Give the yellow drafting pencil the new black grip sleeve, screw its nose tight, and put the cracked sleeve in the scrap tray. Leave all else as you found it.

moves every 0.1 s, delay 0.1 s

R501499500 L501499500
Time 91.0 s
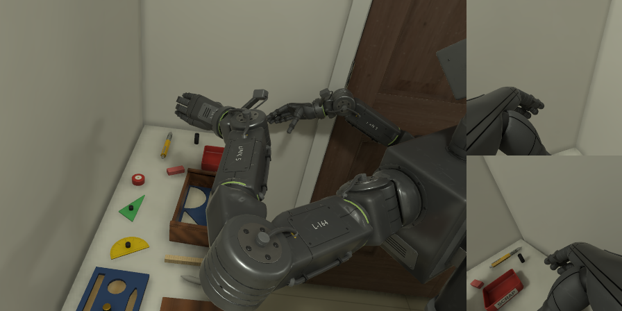C535 R549655513432553450445508583081t513490603i518589604m503590605r489590602l476588586e659659497 L492611446497551586595529486081t513510603i518411604m503411605r489410602l476412586e511600330

hold
Ri501500500r500491501l500498501
Rm501500500r500464495l502480506 L502499499
Ri502500500m502500500r502446473l505455497
Rr502455456l506448474
Rl504465460
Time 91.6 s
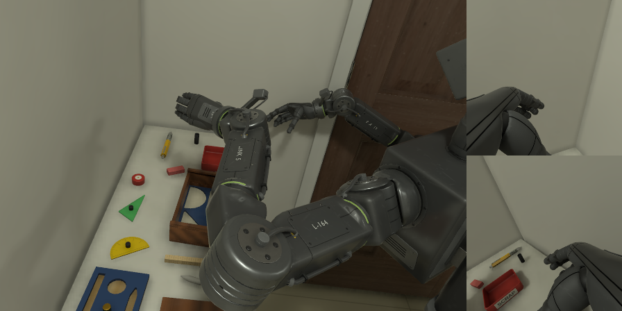C535 R549655513432553450445508583081t513490603i519589604m504590605r489555597l478567591e659659497 L492611446497551586595529486081t513510603i518411604m503411605r489410602l476412586e511600330

Rr501496480
Rl500499486
Rr500500498l501500498 Lt500499500i500501500m500501500r500501500l500501500
Rr500501496l500501498 Lt502490501i500502500m500514500r500510501l500511505
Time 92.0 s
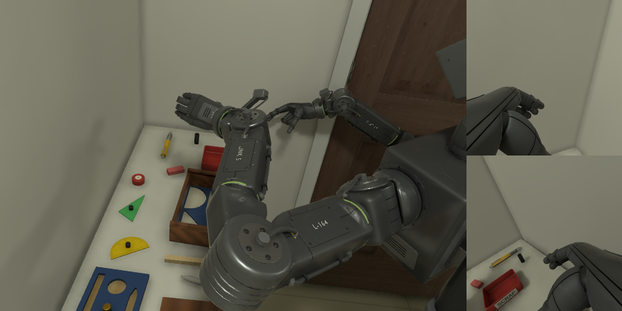C535 R549655513432553450445508583081t513489603i520589604m505590605r492533559l482532552e659659497 L492611446497551586595529486081t513510603i518411604m503411605r489410602l476412586e511600330

Rr500501497 Li500513503m500519501r500519503l498514506
Li501519503m499515502r498519502l496517506
Rr500500499 Li502519502m500518497r498519500l497517504
Li501519500m500518496r499519498l499517502
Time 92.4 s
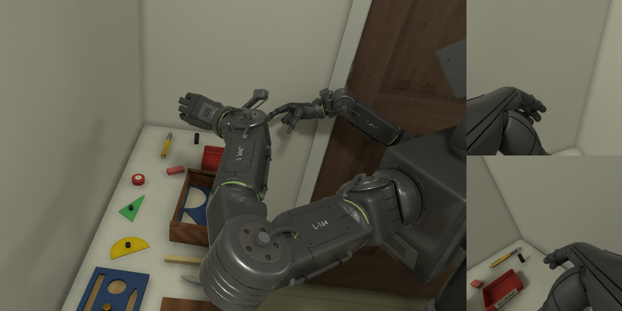C535 R549655513432553450445508583081t513489603i520589604m505590605r492534556l482533551e659659497 L492611446497551586595529486064t514501604i518422607m503427606r489426605l474426592e511600330

Li500519498m501518495r501518497l502517500
Li499518497m501516494r502517495l504516499
Li499518495m501515494r502517493l506515497
Li498517493m500513494r502516492l505512496
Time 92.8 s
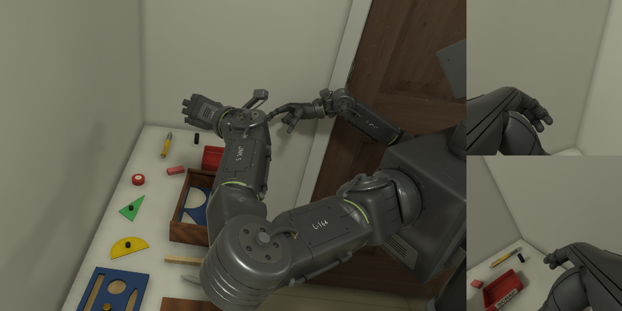C535 R549655513432553450445508583081t513489603i520589604m505590605r492534556l482533550e659659497 L492611446497551586595529486041t515500604i519446606m504447601r489448601l475447593e511600330

Li498514493m500512494r502514491
Li499510494m500510495r502509493l502505497
Li500507494l502504496
Ll502504496
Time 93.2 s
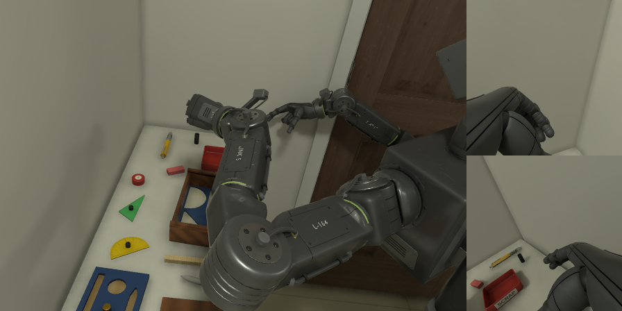C535 R549655513432553450445508583081t513489603i520589604m505590605r492534556l482533550e659659497 L492611446497551586595529486024t515500604i517464598m504463594r491466591l480459589e511600330

Lr500501499l502503496
Ll503503496
hold
L502499499
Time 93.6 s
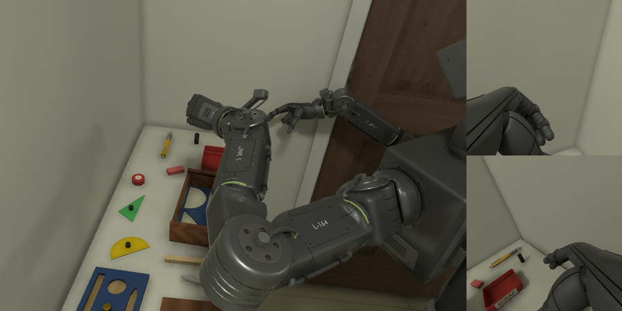C535 R549655513432553450445508583081t513489603i520589604m505590605r492534556l482533550e659659497 L492611446497551586595529486020t515500604i517468594m504466592r492468589l481463584e511600330

hold
hold
L502499500
R501498499 L502497500
R501495499e500495500 L502494500e499496501
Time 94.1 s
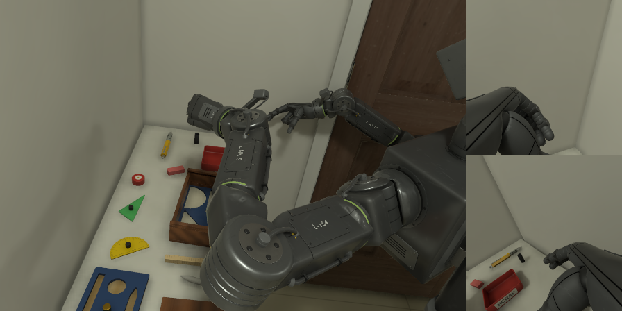C535 R549655513432553450445508583081t513489603i520589604m505590605r492534556l482533550e659659497 L492611446497551586595529486020t515500604i517468594m504466592r491468589l482465582e511600330

R501489499e500489500 L501489499e499490501
R502483500e500483500 L501483499e499483500
R502477500e500479500 L502477499e499479501
R502472500e499475501 L502472500e499477501
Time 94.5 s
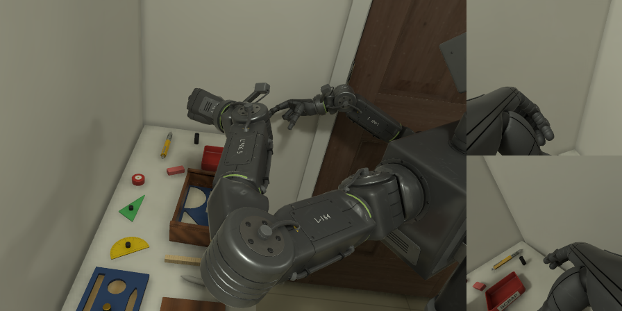C535 R549650513432553450445508583081t513489603i520589604m505590605r492534556l482533550e659656498 L492606446497551586595529486020t515500604i517468594m504466592r491468589l482465582e511597330

R501470500e499474501 L502470500e499476501
R501471500e499474501 L501471500e499476501
R501473499e499475500 L501473499e499477501
R501474499e500475500 L501474499e499476501
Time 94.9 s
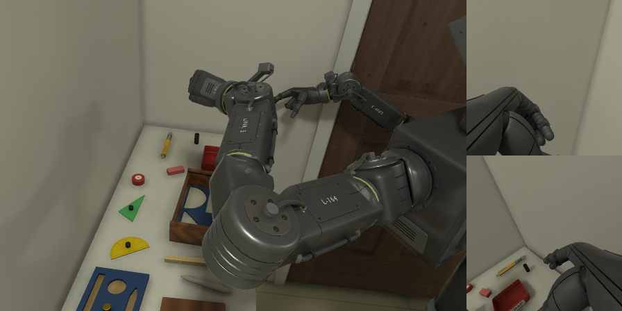C535 R549640513432553450445508583081t513489603i520589604m505590605r492534556l482533550e659647498 L492596446497551586595529486020t515500604i517468594m504466592r491468589l482465582e511589330

R501474499e500475500 L502474499e499476501
R501476500e500475500 L502475500e499476501
R501475500e500475500 L502474500e499476501
R502476500e500476500 L501475500e499476501
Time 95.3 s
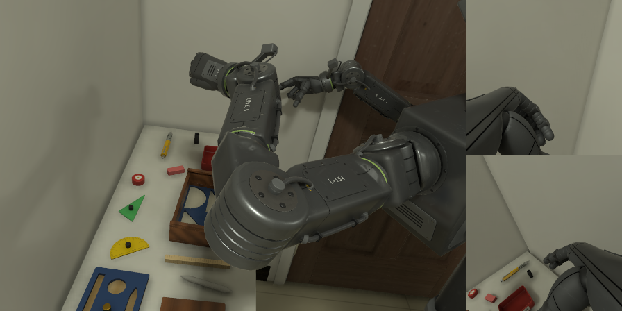C535 R549631513432553450445508583081t513489603i520589604m505590605r492534556l482533550e659638498 L492587446497551586595529486020t515500604i517468594m504466592r491468589l482465582e511580330

R502476499e500477499 L501476499e499477501
R502475499e500476499 L501475499e499476501
R501473499e499474500 L502474499e499475501
R501473500e499474500 L502473500e499475501
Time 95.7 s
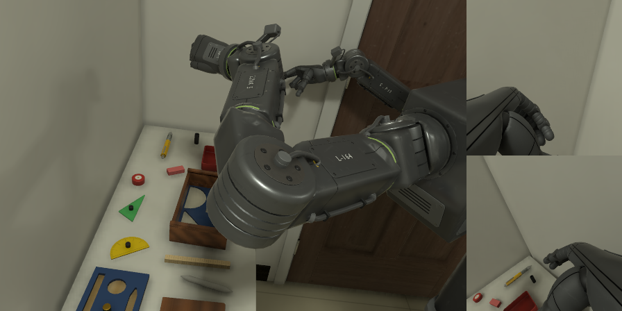C535 R549623513432553450445508583081t513489603i520589604m505590605r492534556l482533550e659629498 L492578446497551586595529486020t515500604i517468594m504466592r491468589l482465582e511571330

R501475500e499475500 L502475500e499476501
R501476500e500476500 L501475500e499476501
R501476500e500476500 L501476499e499477501
R502475500e500475500 L502475499e499476501
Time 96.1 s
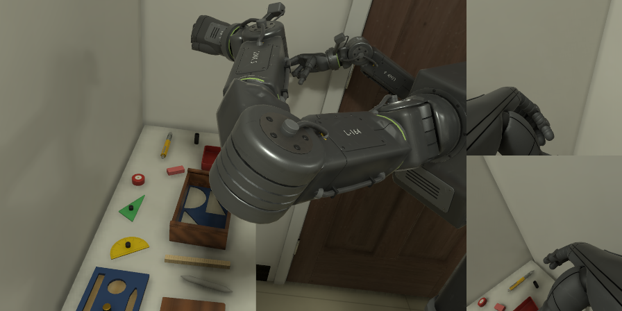C535 R549614513432553450445508583081t513489603i520589604m505590605r492534556l482533550e659620498 L492569446497551586595529486020t515500604i517468594m504466592r491468589l482465582e511562330

R502474499e500475500 L502473499e499476501
R502475499e500475500 L502474499e499476501
R501474499e499475500 L502474500e499476501
R501476500e499476500 L502476500e499476501
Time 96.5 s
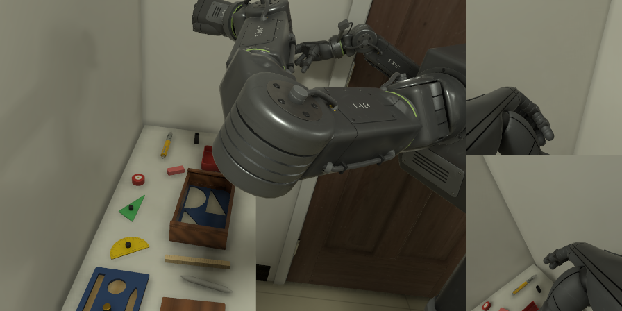C535 R549605513432553450445508583081t513489603i520589604m505590605r492534556l482533550e659611498 L492560446497551586595529486020t515500604i517468594m504466592r491468589l482465582e512553330

R501479500e500478499 L501479500e499477501
R502485500e501482498 L501485499e499480500
R502491499e500488498 L501491499e499488501
hold
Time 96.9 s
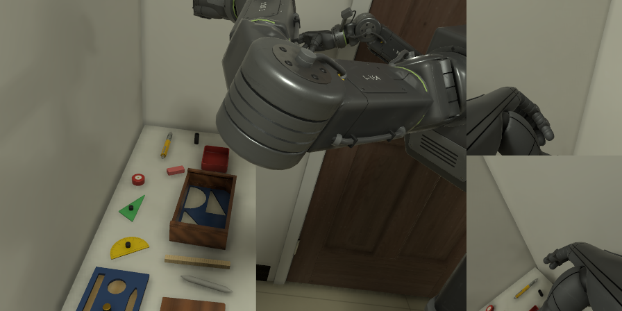C535 R549598513432553450445508583081t513489603i520589604m505590605r492534556l482533550e659603498 L492554446497551586595529486020t515500604i517468594m504466592r491468589l482465582e512544330

hold
hold
R501498500 B500500501
B501500506
B503501515
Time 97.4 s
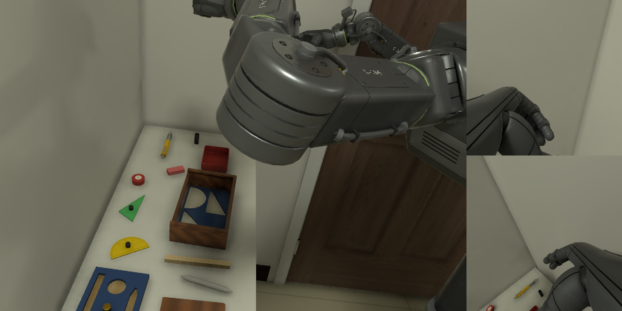C535 R549598513432553450445508583081t513489603i520589604m505590605r492534556l482533550e659602497 L492553446497551586595529486020t515500604i517468594m504466592r491468589l482465582e512543330

B505502526
B507503536
B509503546
B511504554
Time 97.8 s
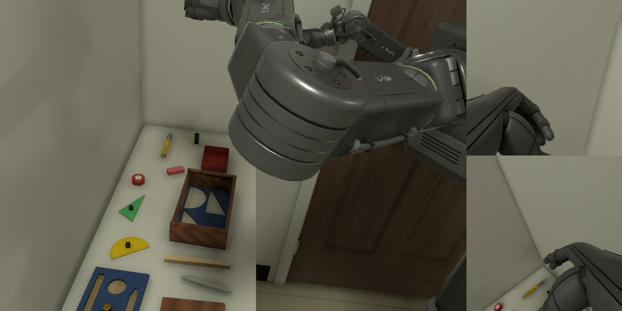C535 R538598509436553445439508579081t513489603i520589604m505590605r492534556l482533550e650602501 L487553438491551586595529493020t515500604i517468594m504466592r491468589l482465582e515543323

B513504561
B514505567
L502499500 B514506572
B514506576
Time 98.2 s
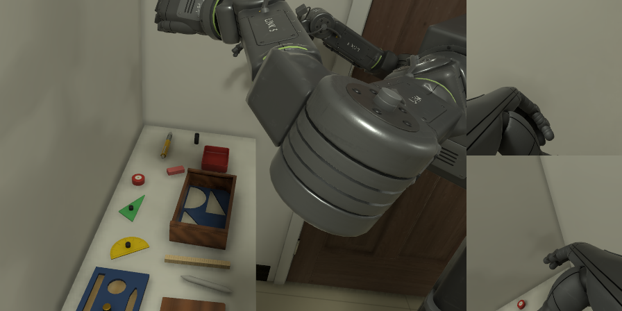C535 R514598495447553434425508566081t513489603i520589604m505590605r492534556l482533550e624602507 L476553415475551583595529511020t515500604i517468594m504466592r491468589l482465582e524543308

B515506578
B516506579
B516506578
B515506576
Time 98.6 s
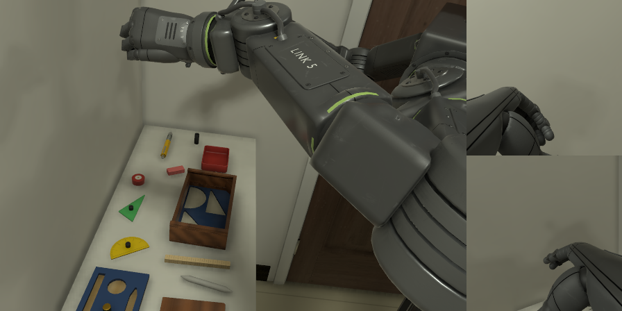C535 R486597470464553423412508547081t513489603i520589604m505590605r492534556l482533550e591602508 L468553384456551574590529533020t515500604i517468594m504466592r491468589l482465582e541543291

B514505573
B513505568
B512505562
B511504555
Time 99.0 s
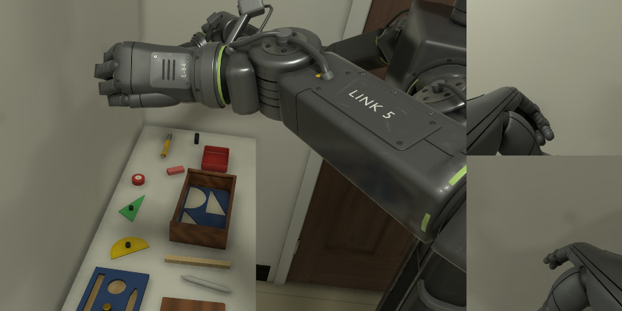C535 R467598441482553417404508526081t513489603i520589604m505590605r492534556l482533550e560602502 L468553353441551563580529552020t515500604i517468594m504466592r491468589l482465582e560543279

B509503547
B507503538
B506502528
B504501518
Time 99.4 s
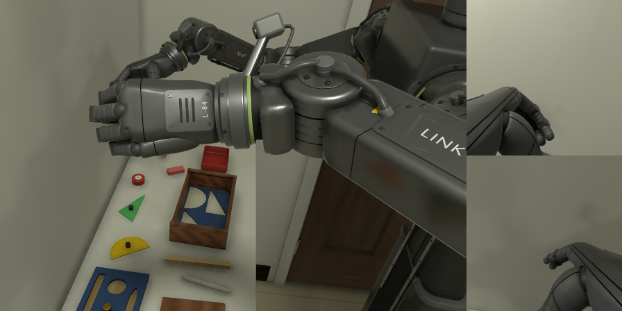C535 R457598420495554416401508511081t513489603i520589604m505590605r492534556l482533550e541602494 L472553333432551553572529563020t515500604i517468594m504466592r491468589l482465582e574543273

hold
hold
hold
hold
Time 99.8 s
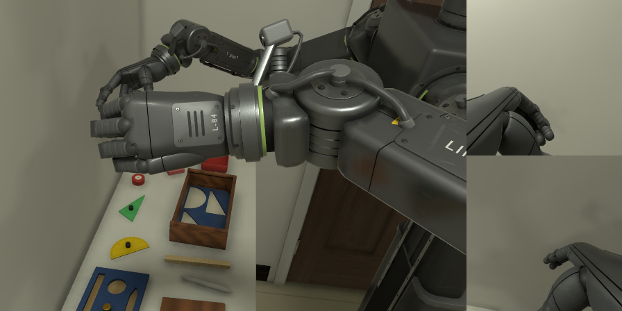C535 R456598415497553416401508508081t513489603i520589604m505590605r492534556l482533550e537602492 L473553329431551551570529566020t515500604i517468594m504466592r491468589l482465582e577543272

hold
R501504510496499497500t500502501i500495501m500498500 L495505505496501501500
R502508520490499492500t500507501i500490501m500492500 L488511511492502502500
R503513531482499486500t500511501i500486501m500488500 L479521520487504503500
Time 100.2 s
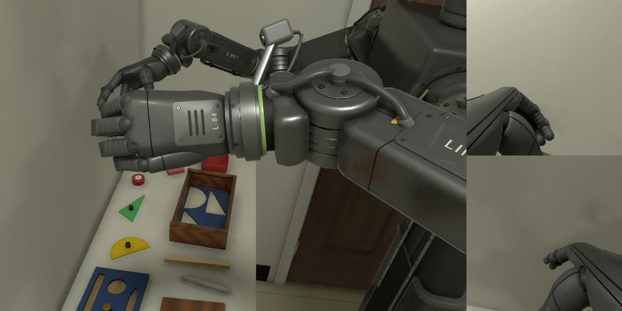C535 R456598416498552415401509508081t513490603i520588605m505589605r492534556l482533550e538602493 L473554330431551551570530565020t515500604i517468594m504466592r491468589l482465582e576544272

R503514535475499481500t500512501i500488500m500488500 L472530526483504504500
R502514534470499478500t500512500i500489500m500488500 L469539530480503504500
R502511530467500477500t500512500i500489500m500488500 L471545531480502503500
R502509526467501476500t500512500i500489500m500488500 L475549531481501502500
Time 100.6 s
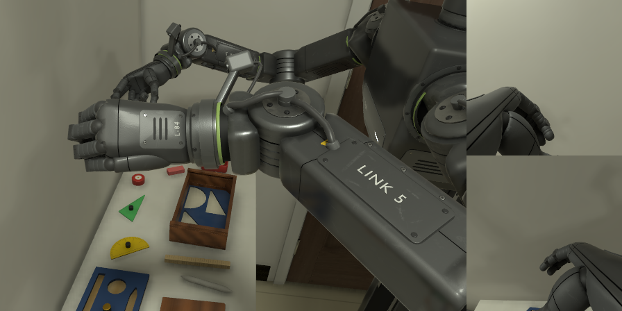C535 R457602427507527404405530501059t513503605i520572605m505576605r492534556l482533550e544605496 L464564338430557544571545554020t515500604i517468594m504466592r491468589l482465582e559557273

R502508524467501475500t500512500i500489500m500488500 L480552532482501501500
R502508522467502475500t500511500i500494500m500490500 L484554532483500500500
R502507522466503475500t500505500i500496500m500495500 L487555532483500499500e468544527
R501507521467504476500t500503500i500498500m500497500 L490555533484500499500e473540528
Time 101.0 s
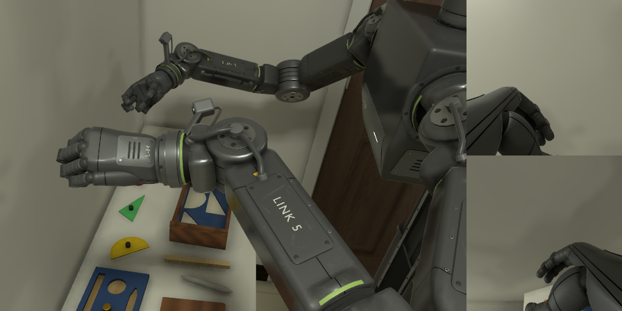C535 R458604435507482402417554484031t513517605i520560606m505561605r492534556l482533550e549611494 L456583348429564531570558542020t515500604i517468594m504466592r491468589l482465582e543577280

R500507521467505476500t500503499i500496499m500497499 L493555533484500499500e477538530
R499507520467507476500t501515496i499492498m500492497r500500498l500500498 L496556533485500498500e480537531
R499507520467508475500t500501500i501500500m500499500r500499500l501500500 L498556533485500497500e483535532
R499506520468509475500i500503501r500500501 L500556533486500497500e485533533
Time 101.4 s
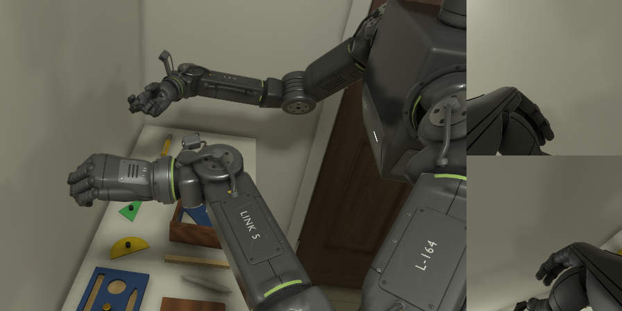C535 R457605444491444418433565464020t513523604i520555605m505556604r492534555l482533550e554617489 L452603360430569517571564530020t515500604i517468594m504466592r491468589l482465582e535591291

R499506520468510476500r500500501l500500501 L502555534486501497500e491536536
R499507519468510476500i500502500 L504555535486501497500e501543540
R499508519468511475500t500499500m500501500 L506554535485501497500e510548545
R499509519469511475500 L508554535485501497500e517548548
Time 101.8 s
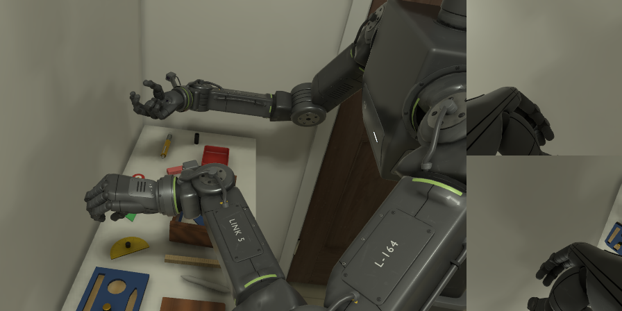C535 R456607452462423449446563444024t513521605i520558606m505557605r492534556l482533550e561623485 L453623371432573505573566517020t515500604i517468594m504466592r491468589l482465582e532604304

R499509519470512475500 L509553536486501497500e521545550
R499510519470513474500 L510551535487502497500e519537547
R499510519470513474500 L510546533488502497500
R499510519470513474500 L508536526490502498500
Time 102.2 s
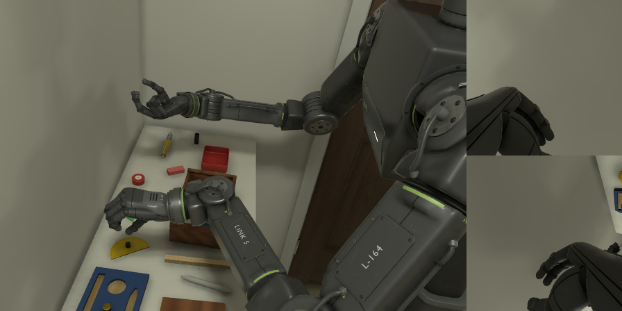C535 R454611460434426487455553428024t513521604i520558605m505558605r492534556l482533550e569626483 L456643384435575492575566504020t515500604i517468594m504466592r491468589l482465582e539620321

R499510518470512474500 L506525518493501498500
R500511517471512474500 L504514510496501499500
R501512516471512473500
R501512517471513473500
